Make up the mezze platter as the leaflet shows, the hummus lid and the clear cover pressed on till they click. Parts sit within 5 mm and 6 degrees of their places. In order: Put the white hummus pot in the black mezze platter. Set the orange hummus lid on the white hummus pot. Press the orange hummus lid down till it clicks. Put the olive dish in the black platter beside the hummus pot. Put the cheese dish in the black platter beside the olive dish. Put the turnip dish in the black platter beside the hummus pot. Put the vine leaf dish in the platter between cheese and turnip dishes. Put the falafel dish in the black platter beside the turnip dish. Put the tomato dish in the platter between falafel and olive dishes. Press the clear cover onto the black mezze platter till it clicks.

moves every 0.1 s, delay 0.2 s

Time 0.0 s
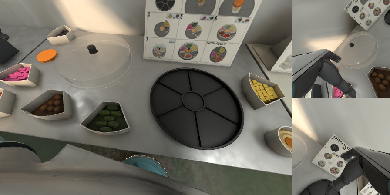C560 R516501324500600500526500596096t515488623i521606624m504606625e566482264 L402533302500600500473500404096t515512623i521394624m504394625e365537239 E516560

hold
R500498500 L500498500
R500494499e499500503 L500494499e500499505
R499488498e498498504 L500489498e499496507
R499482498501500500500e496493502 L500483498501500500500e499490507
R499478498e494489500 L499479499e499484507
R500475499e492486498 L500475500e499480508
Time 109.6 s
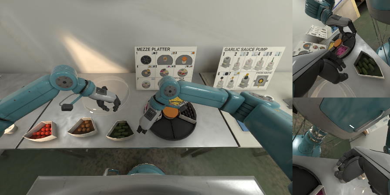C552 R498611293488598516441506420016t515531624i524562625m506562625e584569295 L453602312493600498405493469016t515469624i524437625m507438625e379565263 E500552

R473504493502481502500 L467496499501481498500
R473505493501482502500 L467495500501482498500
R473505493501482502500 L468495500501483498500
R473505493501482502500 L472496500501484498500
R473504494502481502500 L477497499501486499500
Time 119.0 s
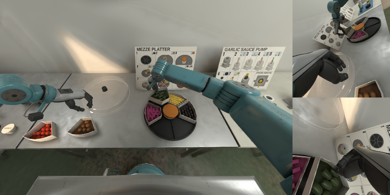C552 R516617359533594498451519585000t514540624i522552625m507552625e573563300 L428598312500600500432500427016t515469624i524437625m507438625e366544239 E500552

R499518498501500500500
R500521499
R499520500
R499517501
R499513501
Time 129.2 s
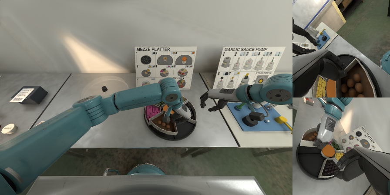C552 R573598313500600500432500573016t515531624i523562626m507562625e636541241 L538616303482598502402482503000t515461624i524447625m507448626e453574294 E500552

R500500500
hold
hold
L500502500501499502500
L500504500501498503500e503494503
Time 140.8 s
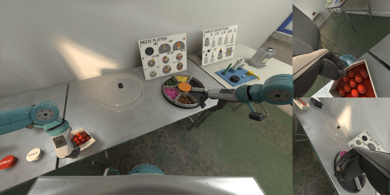C552 R573598313500600500432500573016t515531624i523562626m507562625e636541241 L419621272494599513459486590000t515459624i524446625m505446624e367546246 E500552

L500483500
L500490500
hold
hold
hold
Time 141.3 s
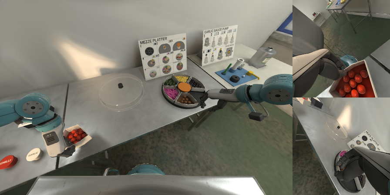C552 R573598313500600500432500573016t515531624i523562626m507562625e636541241 L419614272494599513459486590000t515459624i524447625m505447624e367544244 E500552

B501498500
B503492500
B506483500
B510473500
B513464499
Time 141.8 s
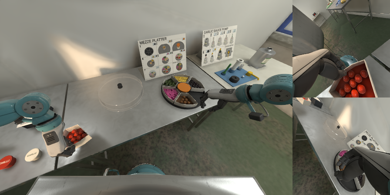C552 R573598313501600500432500573016t515531624i523562626m507562625e636541241 L420614272494599513459486590000t515459624i524446625m505447624e368544244 E500552

B516457499
B518451500
B520446500
B521442500
B522440500
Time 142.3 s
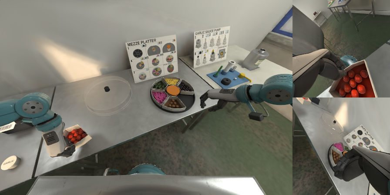C552 R573598313500600500432500573016t515531624i523562626m507562625e636541241 L419614272494599513459486590000t515459624i524446625m505447624e367544244 E500552

B522438499
B523438499
B522439500
B521442500
B520446499
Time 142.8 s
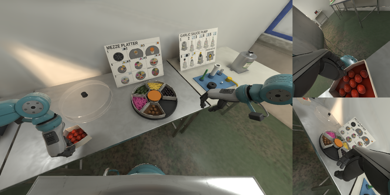C552 R573598313500600500432500573016t515531624i523562626m507562625e636541241 L419614272494599512459486590000t515459624i524447625m505447624e367544244 E500552

B518451499
B516457500
B513465500
B510473500
B507481500
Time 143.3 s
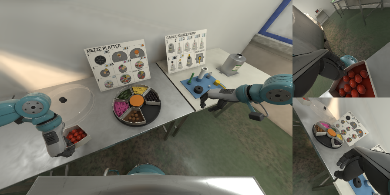C552 R573598313500600500432500573016t515531624i523562626m507562625e635541241 L419614272494599512459486590000t515459624i524447625m505447624e366544244 E500552

B503490500
hold
hold
hold
hold
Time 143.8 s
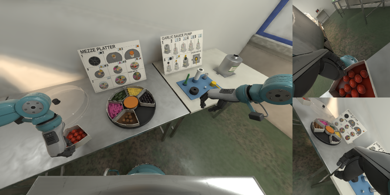C552 R573598313500600500432500573016t515531624i523562626m507562625e636541241 L419614272494599513459486590000t515459624i524446625m505447624e367544244 E500552

hold
hold
hold
L508499504500499500500
L518499510501497500500
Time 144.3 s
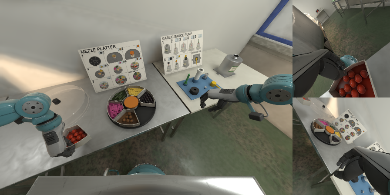C552 R573598313500600500432500573016t515531624i523562626m507562625e636541241 L419614272494599512459486590000t515459624i524447625m505447624e367544244 E500552

L530500516501495501500
L539500521501494501500
L544499523501493500500
L545499524501492500500
L545499524501492501500
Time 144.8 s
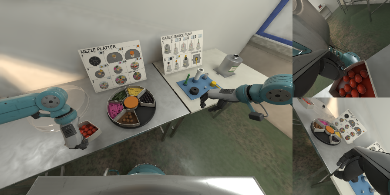C552 R573598313500600500432500573016t515531624i523562626m507562625e636541241 L436614281492599513451485586000t515459624i524446625m505447624e373551260 E500552

L545499524501493501500e530510540
L545499524502493500500t501481492i498510496e533507538
L545499524502492500500
L545499524501492501500
L546499524501493501500
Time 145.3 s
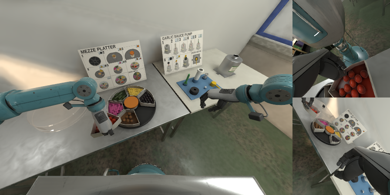C552 R573598313500600500432500573016t515531624i523562626m507562625e636541241 L459613294488598513440483578000t515459624i524447625m505447624e389557281 E500552

L546499524501493500500
L545499524502492500500
L545499524502492501500
L545499524501493501500e543496520
L545499524501493501500
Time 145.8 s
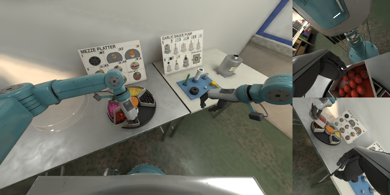C552 R573598313500600500432500573016t515531624i523562626m507562625e636541241 L484613307485598512430481569000t515459624i524447625m505447624e411560295 E500552

L543499524501493500500
L538502521501493500500
L532505517501494500500
L520508510
L509510505501499500500
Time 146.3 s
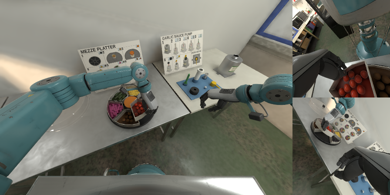C552 R573598313500600500432500573016t515531624i523562626m507562625e636541241 L505614319482598510422479559000t515459624i524447625m505447624e433559301 E500552

L502508502
hold
hold
hold
L500502500502499499500
L500507499502497499500
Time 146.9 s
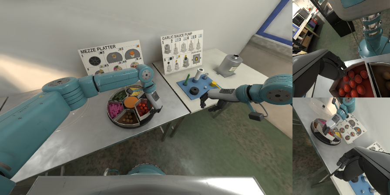C552 R573598313500600500432500573016t515531624i523562626m507562625e636541241 L507617320482598511422479559000t515459624i524447625m505447624e436561301 E500552

L499514499
L499520500t502481492i497510495
L500522500
L501519500501500500500
L502515499
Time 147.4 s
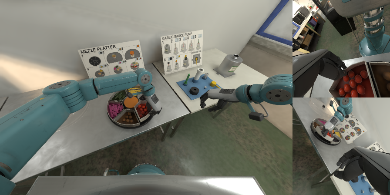C552 R573598313500600500432500573016t515531624i523562626m507562625e636541241 L507624320482598511420479556000t515459624i524447624m505447624e435565299 E500552

L501511498
L501506499
hold
L500500500
hold
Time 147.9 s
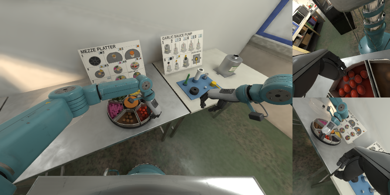C552 R573598313500600500432500573016t515531624i523562626m507562625e636541241 L508630320483598512420479556000t515459624i524447624m505447624e436567298 E500552

hold
L500500500t501490496i499505498m500504498
Lt500501500i500501500m500501500
Li500499500m500499500
Lt500501500i500498500m500498500
Lt500501500i500497500m500497500
Lt500502500i500497500m500497500
Lt500510499i500491500m500491500
Lt500515500i500486501m500486501
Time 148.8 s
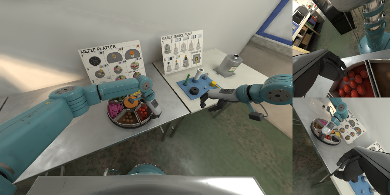C552 R573598313500600500432500573016t515531624i523562626m507562625e636541241 L507630320482598512420479556003t515462624i524444625m505444625e436567298 E500552

Lt500519500i500481501m501482501
Lt500517501i500484501m501484501
Li500490500m501490500
hold
hold
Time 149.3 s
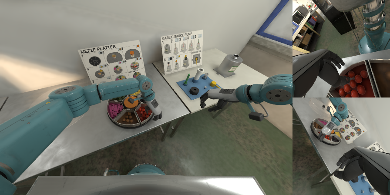C552 R573598313500600500432500573016t515531624i523562626m507562625e636541241 L507630320482598512420479556047t515484625i524422626m506422626e436567298 E500552

Lm500499500
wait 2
L500495500
L500486500
L500473500e495484506
L500460500
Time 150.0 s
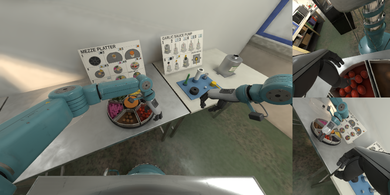C552 R573598313500600500432500573016t515531624i523562626m507562625e636541241 L507628320483598512420479556050t515486625i524421625m506421625e436566299 E500552

L495455501499498500500
L485458502499495499500
L471470504499491499500
L457486506499486499500
L449497508499482498500e447498485
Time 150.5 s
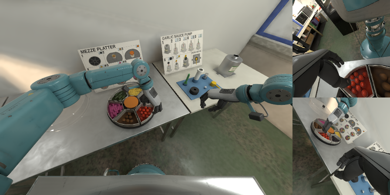C552 R573598313500600500432500573016t515531624i523562626m507562625e636541241 L501607320483598511416480550050t515486625i524421625m506421625e427557301 E500552

L446501508499481498500e447498481
L446500508499482498500e451498477
L447500508499482498500e454498474
L446500507499482498500e457497472
L446501507499482498500e461495471
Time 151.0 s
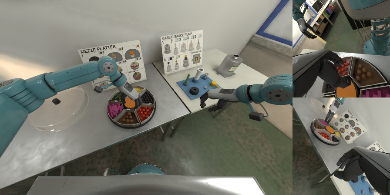C552 R573598313500600500432500573016t515531624i523562626m507562625e636541241 L473607324484599504403484520050t515486625i524421625m506421625e400556290 E500552

L446500508499482498500
L447500508500482498500
L447500507500482498500
L446500507500482498500
L446500508501482498500
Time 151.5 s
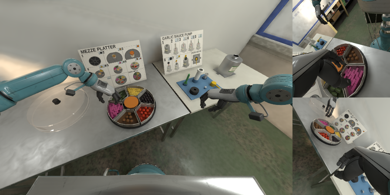C552 R573598313500600500432500573016t515531624i523562626m507562625e636541241 L445607328488599498402488487050t515486625i524421625m506421625e382553273 E500552

L446500508501482499500
L447500507501481499500
L447500507501482498500
L446500507501482498500
L446501507501482498500
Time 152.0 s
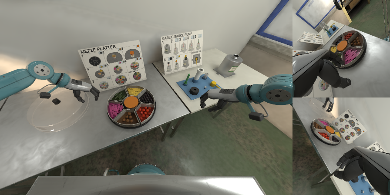C552 R573598313500600500432500573016t515531624i523562626m507562625e636541241 L416607331493600496411492455050t515486625i524421625m506421625e372550259 E500552

L446500507501482499500
L446500507501482499500
L447500507502482499500e496493491
L447501507502481499500
L447500507502482499500
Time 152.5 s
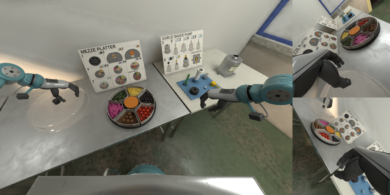C552 R573598313500600500432500573016t515531624i523562626m507562625e636541241 L388607335497600497431496428050t515486625i524421625m506421625e369547251 E500552

L447500507502482499500
L453502506502484499500
L463506505501486500500
L476510503501491500500
L487512502
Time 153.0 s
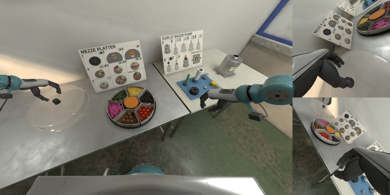C552 R573598313500600500432500573016t515531624i523562626m507562625e636541241 L362608338501600499456500410050t515486625i524421625m506421625e369548251 E500552

L495511501500499501500
hold
hold
hold
hold
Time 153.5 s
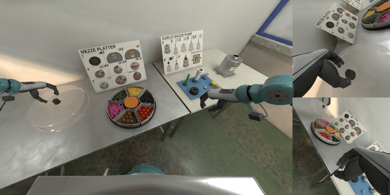C552 R573598313500600500432500573016t515531624i523562626m507562625e636541241 L359612339500600500460500409050t515486625i524421625m506421625e370549253 E500552

L500507500
L500513500
L501518500
L501519500
L500516500
L500512500
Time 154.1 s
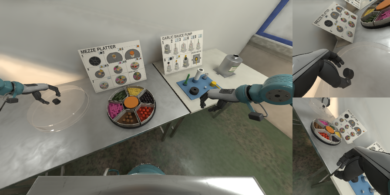C552 R573598313500600500432500573016t515531624i523562626m507562625e636541241 L359618339500600500459500409050t515486625i524421625m506421625e371552254 E500552

L500506500
hold
hold
Lt500497500i500503500m500503500
Lt500494500i500505500m500505500
Li500505500m500505500
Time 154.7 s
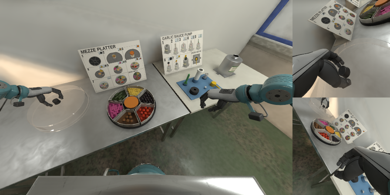C552 R573598313500600500432500573016t515531624i523562626m507562625e636541241 L359622339500600500460500409050t515486625i524421625m506421625e371553255 E500552

Lt500495500i500505500m500505500
Lt500495500i500505500m500505500
Lt500495500i500505500m500505500
Lt500495500i500505500m500505500
Lt500494500i500505500m500505500
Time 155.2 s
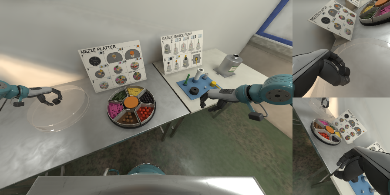C552 R573598313500600500432500573016t515531624i523562626m507562625e636541241 L359622339500600500460500409034t515478625i524429625m506429625e371553255 E500552

Lt500494500i500506500m500505500
Lt500494498i499503499m500503499
Lt501484495i499507498m500507497
Lt502475491i498511496m499511495
L500499500t503473491i498513496m499512495
L500492500t503473491i498513496m499513495
L500484500m500513495
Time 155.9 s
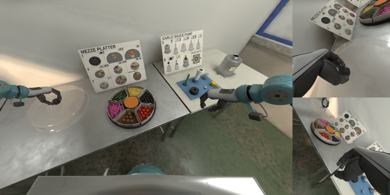C552 R573598313500600500432500573016t515531624i523562626m507562625e636541241 L359622339500600500460500409026t515473624i524433625m506433625e371553254 E500552

L500477500
L501474500
L500478500
L500485500
L500493500
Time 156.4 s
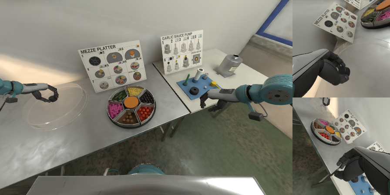C552 R573598313500600500432500573016t515531624i523562626m507562625e636541241 L359612339500600500460500409025t515473624i524433625m506433625e370549252 E500552

L500497500
hold
hold
hold
L502492500
L507485498
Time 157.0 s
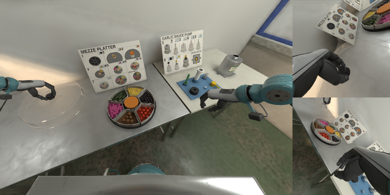C552 R573598313500600500432500573016t515531624i523562626m507562625e636541241 L359609339500600500460500409025t515473624i524433625m506433625e369549252 E500552

L520484494500501500500
L534489490500503500500
L543495487500504500500
L547498487500504499500
L547499487500503499500
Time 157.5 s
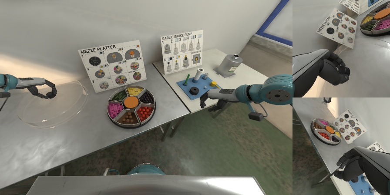C552 R573598313500600500432500573016t515531624i523562626m507562625e636541241 L369604336499600500457500410025t515473624i524433625m506433625e367544245 E500552

L547500486500503499500
L547500486500504500500
L547500486500504500500
L547500486500503499500
L547500487500503499500
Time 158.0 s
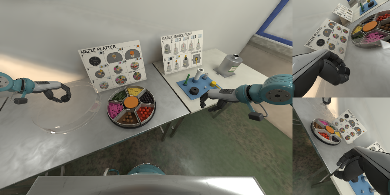C552 R573598313500600500432500573016t515531624i523562626m507562625e636541241 L394603329499600500451500413025t515473624i524433625m506433625e366542240 E500552

L548499489500504499500
L548499491500504500500e503506514
L548500496500504500500e505507521
L548499501500503499500
L548499506500503499500
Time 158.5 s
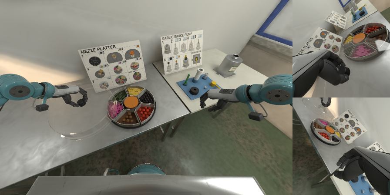C552 R573598313500600500432500573016t515531624i523562626m507562625e636541241 L420603323499600501446500416025t515473624i524433625m506433625e367544245 E500552

L547500511500504500500
L546500516500504500500
L545499519500503499500
L545499520500503499500
L544500520501504500500
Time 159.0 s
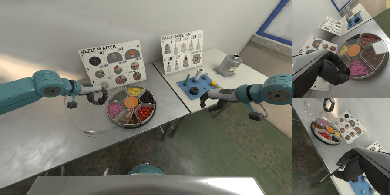C552 R573598313500600500432500573016t515531624i523562626m507562625e636541241 L445603328500600500441500420025t515473624i524433625m506433625e376553264 E500552

L544500519501504500500e531508537
L543500519500503500500
L538500517500503500500
L531502514501503500500
L520504509
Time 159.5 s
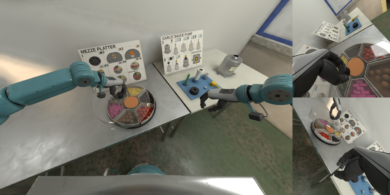C552 R573598313500600500432500573016t515531624i523562626m507562625e636541241 L468603339500600500436500423025t515473624i524433625m506433625e392558283 E500552

L511506505
L505505502
hold
hold
hold
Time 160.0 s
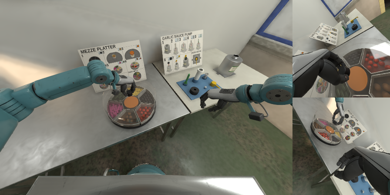C552 R573598313500600500432500573016t515531624i523562626m507562625e636541241 L476606342500600501434501425025t515473624i524433625m506433625e397560287 E500552

L499504499t502474491i498513496
L499510499
L499515500
L500518500
L500519500
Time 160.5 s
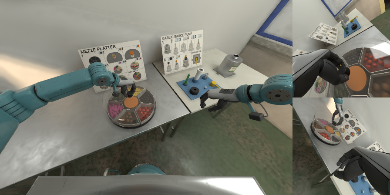C552 R573598313500600500432500573016t515531624i523562626m507562625e636541241 L475609342500600501434501425025t515473624i524433625m506433625e397562286 E500552

L500517500
L500513500
L500510500
L500507500
L501506500
